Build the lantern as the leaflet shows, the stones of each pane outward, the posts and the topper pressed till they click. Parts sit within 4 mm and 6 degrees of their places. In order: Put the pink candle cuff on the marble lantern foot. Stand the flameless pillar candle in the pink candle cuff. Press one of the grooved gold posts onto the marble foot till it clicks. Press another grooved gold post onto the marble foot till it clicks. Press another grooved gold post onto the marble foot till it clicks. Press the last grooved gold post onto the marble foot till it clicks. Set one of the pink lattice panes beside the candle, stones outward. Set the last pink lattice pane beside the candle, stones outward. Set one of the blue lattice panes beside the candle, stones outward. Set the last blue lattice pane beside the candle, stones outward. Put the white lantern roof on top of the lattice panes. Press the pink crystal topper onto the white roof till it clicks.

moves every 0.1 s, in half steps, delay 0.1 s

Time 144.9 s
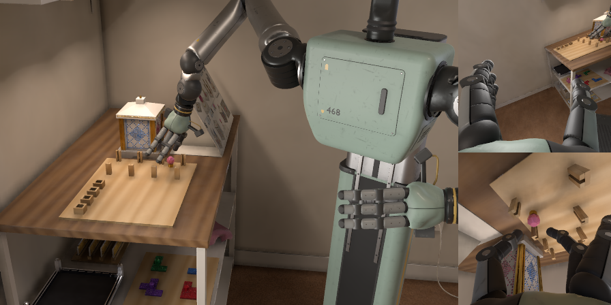C524 R455661624471595513451497413040t500470645i523602629m500528647r477600631e519540645 L557604435406517530534535587126t500576645i523426647m500426647r477426647e687621446

R496530502t500501500m500498500r500503498
R498534501t500504500m500495500
R500532500499500498500t500508500m500492500
R503518501t500511500m500490500
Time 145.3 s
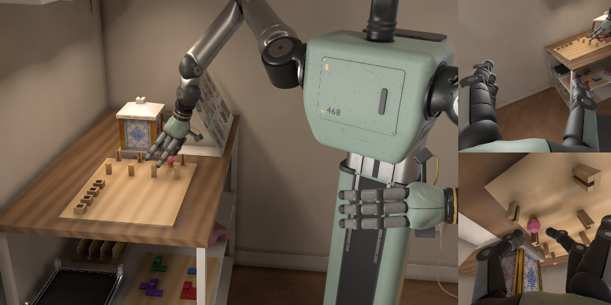C524 R454667624471595513451497413037t500471645i523602629m500526647r477601630e515543645 L557604435406517530534535587126t500576645i523426647m500426647r477426647e687621446

R503504501t500504500m500495500
Rt500504500m500495500
Rt500504499m500492498
Rt500514495i500496503m500478491r500495504
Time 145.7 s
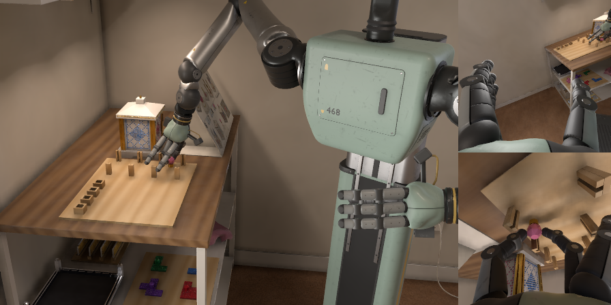C524 R454669624472595513451497413023t500478645i523602629m500519647r477602629e514544646 L557604435406517530534535587126t500576645i523426647m500426647r477426647e687621446

Rt500516494i500494505m500476489r500494505
Rt500516494i500494505r500494505
Ri500494505m500478490r500494505
R503496501t500514495i500494505r500494505
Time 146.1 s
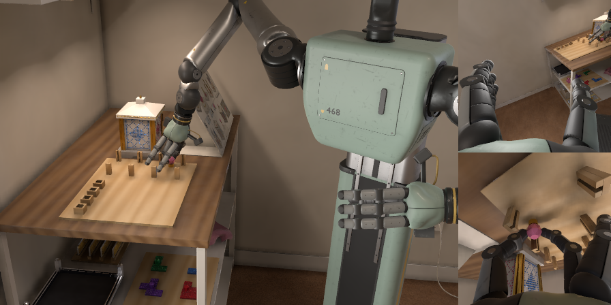C524 R454669624472595513451497413019t500480644i523597634m500517646r477597633e514544646 L557604435406517530534535587126t500576645i523426647m500426647r477426647e687621446

R503484501i500493505r500493505
R501466502i500494504r500493504
R501440502
R500418500t500515495i500496502r500494503
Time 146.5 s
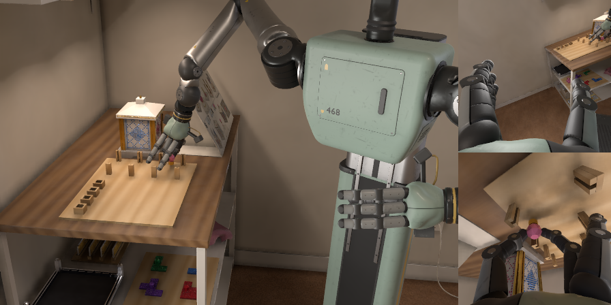C524 R454666624472595513451497413019t500480644i523590639m500517646r477589640e516542645 L556604435406517530534535587126t500576645i523426647m500426647r477426647e687621446

R495404503500502500500i500496502r500493504e547454490
R489398508500506500500t500517493i500496502m500475488r500493504
R479396512500510500500t500518493i500495502m500472487r500494503
R471398514500510500500t500519492i500495502m500471485e530484497
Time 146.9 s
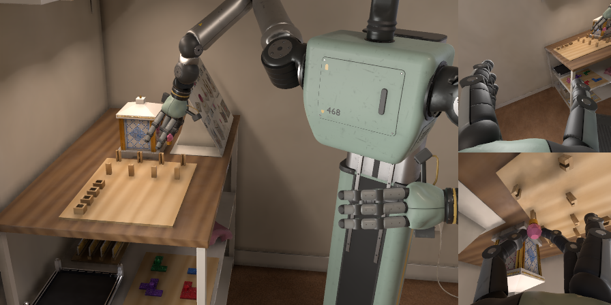C524 R453646624472595513449497414019t500480644i523585642m500517646r477582644e525532643 L557604435406517530534535587126t500576645i523426647m500426647r477426647e687621446

R467400518500512500500i500495502m500472486e524512510
R463406525500516500500i500496502e507512508
R457412537500520500500e489512506
R453426551500524500500e477504499
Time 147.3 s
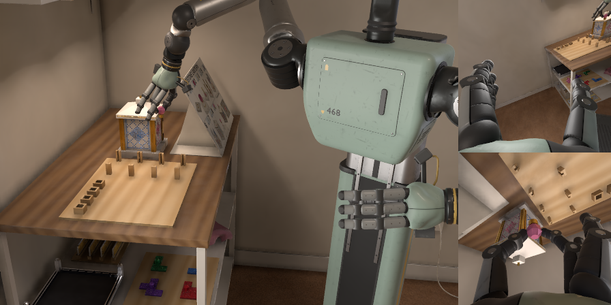C524 R447626627473595515443497418018t500481644i523579644m500517646r477578645e530531643 L557605435406517530534535587126t500576645i523426647m500426647r477426647e687621446

R449446569500530500500
R450468583500532500500e457480480
R451484589501532502500e453484480
R452492588503532501500
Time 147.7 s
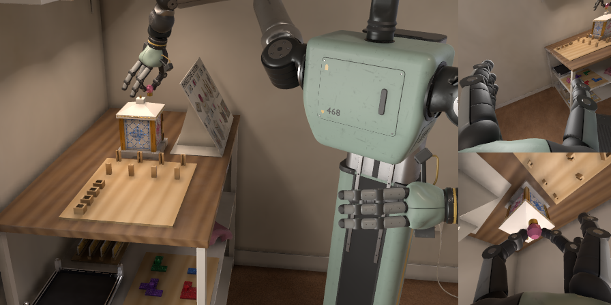C524 R436611643477595520426496433018t500481644i523577645m500517646r477578645e523529641 L557604435406517530534535587126t500576645i523426647m500426647r477426647e687621446

R462502571503526501500
R473512554502518504500
R487520530502510504500
R496522514
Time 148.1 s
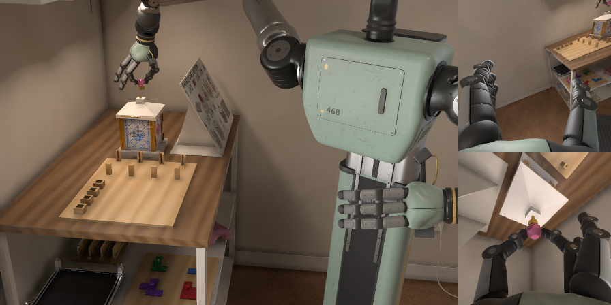C524 R427612659481595525414496449018t500481644i523577645m500517646r477578645e513530639 L556605435406517530534535587126t500576645i523426647m500426647r477426647e687621446

R502516504
hold
R503500501
R503498501500502500500
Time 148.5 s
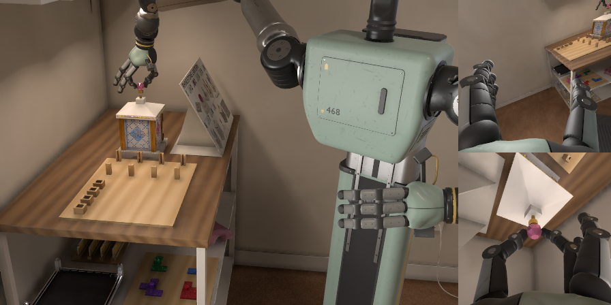C524 R426616660481595526413496451018t500481644i523577645m500517646r477578645e512532639 L556604435406517530534535587126t500576645i523426647m500426647r477426647e687621446

hold
R502498499
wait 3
R504498500
hold
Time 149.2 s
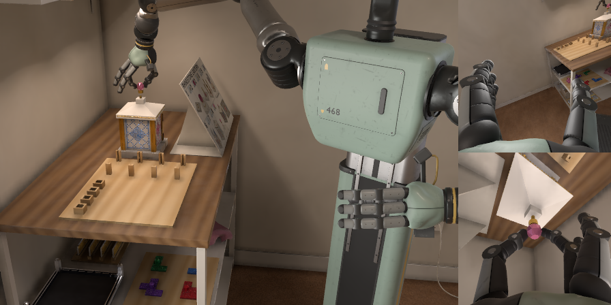C524 R426616660481595526413496451018t500481644i523577645m500517646r477578645e511532639 L556604435406517530534535587126t500576645i523426647m500426647r477426647e687621446

hold
hold
R501502502497500504500
R502506504497500506500
R504506503
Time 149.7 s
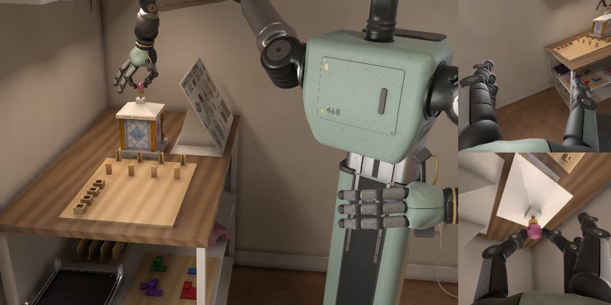C524 R426616660480595525413495452018t500481644i523577645m500517646r477578645e512533640 L556604435406517530534535587126t500576645i523426647m500426647r477426647e687621446

R504502503
hold
hold
R502498499
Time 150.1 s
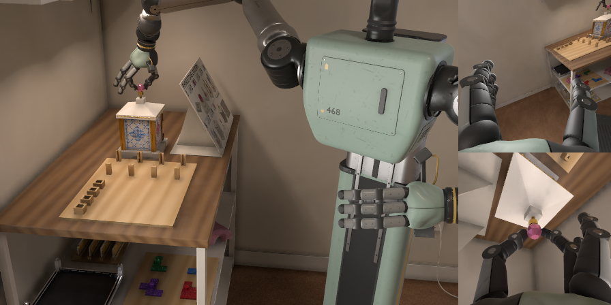C524 R426617661479595524413493452018t500481644i523577645m500517646r477578645e513533640 L556604435406517530534535587126t500576645i523426647m500426647r477426647e687621446

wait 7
R503500501498500501500
R501502502
R501502502
R503504501
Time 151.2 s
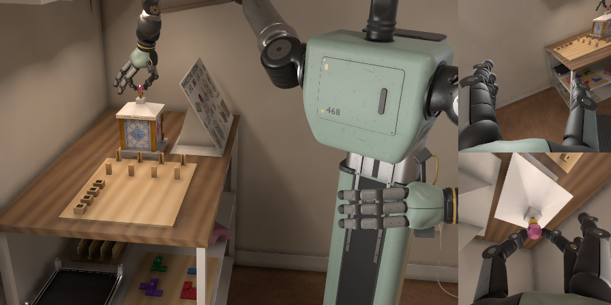C524 R426618661478595524413492452018t500481644i523577645m500517646r477578645e513534641 L557604435406517530534535587126t500576645i523426647m500426647r477426647e687621446

R503506501
R502506499
R502508499
R503508501
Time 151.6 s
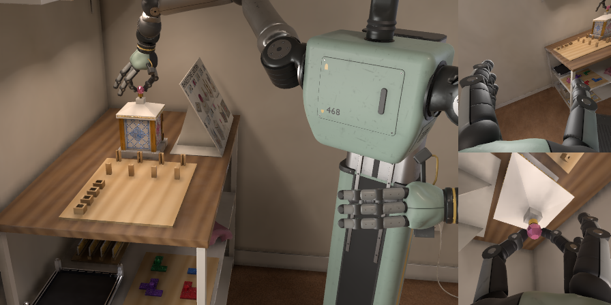C524 R426619661478595524413492452018t500481644i523577645m500517646r477578645e513534641 L557604435406517530534535587126t500576645i523426647m500426647r477426647e687621446

R503508501
R502508499
R504506498
R503498501
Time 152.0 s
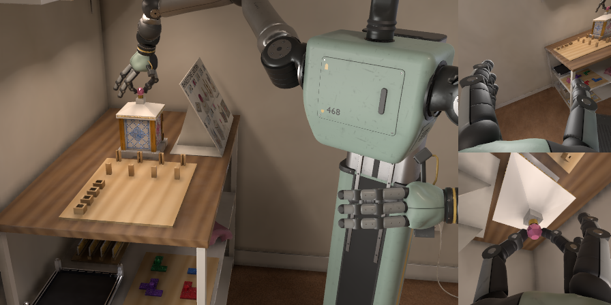C524 R426621661478595524413492452018t500481644i523577645m500517646r477578645e513535641 L557604435406517530534535587126t500576645i523426647m500426647r477426647e687621446

hold
hold
R502498499
hold
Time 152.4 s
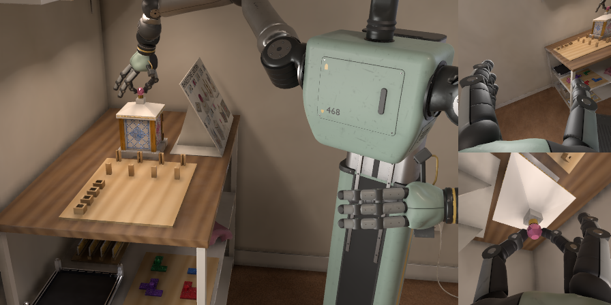C524 R426621661478595524413492452018t500481644i523577645m500517646r477578645e513535641 L556604435406517530534535587126t500576645i523426647m500426647r477426647e687621446

hold
R504506500
R504512500
R504518500m500471486r500499500
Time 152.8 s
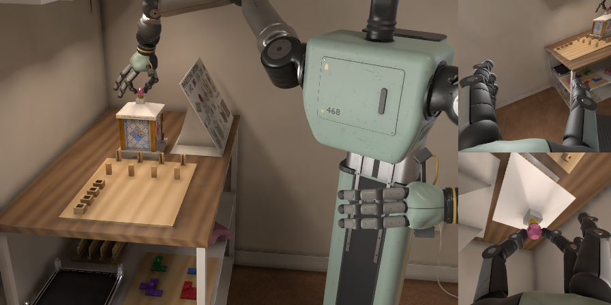C524 R426621661478595524413492452018t500481644i523577645m500517646r477578645e513535641 L557604435406517530534535587126t500576645i523426647m500426647r477426647e687621446

R504522500m500470485
R504526500t500519492m500468484
R503530501t500520491m500465482
Rt500522491m500463480
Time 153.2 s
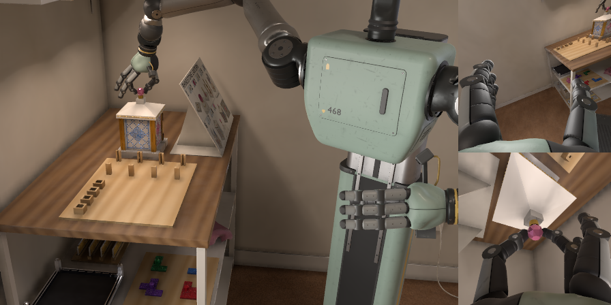C524 R426621661477594524413491452018t500483643i523577645m500518646r477577645e513536642 L557605435406517530534535587126t500576645i523426647m500426647r477426647e687621446

R503526501t500524489m500459477
R502518499t500525488m500458475
R501510497
R501504497
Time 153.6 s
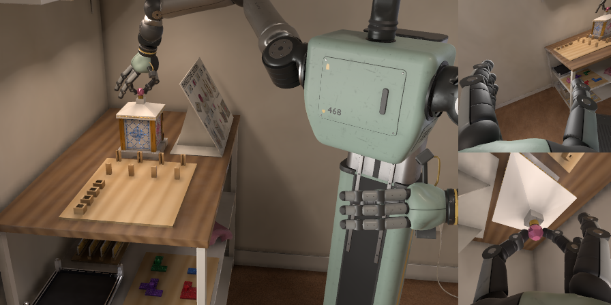C524 R426621662477594524413491452017t500483643i523577645m500518646r477577645e513536642 L557605435406517530534535587126t500576645i523426647m500426647r477426647e687621446

R501500497
R501500497
hold
Rt500525488m500459476
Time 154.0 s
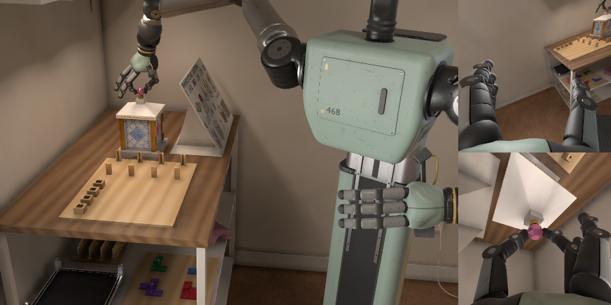C524 R426621661478595524413492452018t500482643i523577645m500518646r477577645e513535641 L557604435406517530534535587126t500576645i523426647m500426647r477426647e687621446

hold
Rt500519492m500468484
R501500497t500507498m500488496
R501498497t500499500m500500501
Rm500501500
Rt500500499
Rt500500499m500500499
Rt500498500m500502500
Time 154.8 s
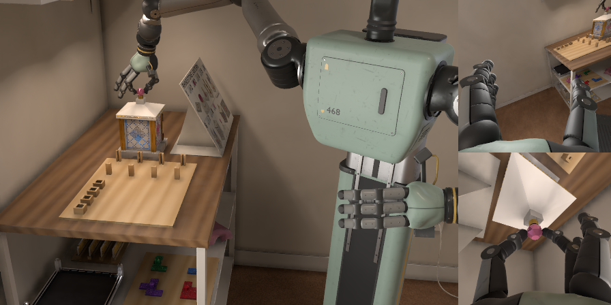C524 R426621661478595524413492452023t500479643i523577645m500520646r477577645e513535641 L557604435406517530534535587126t500576645i523426647m500426647r477426647e687621446

Rt500494500i500508496m500507500r500508496
Rt500492501i500516491m500507500r500514492
Rt500493501i500519488r500514492
R503496501t500497501i500515490m500502500r500512492
R503486501t500496501i500510493m500504501r500509494
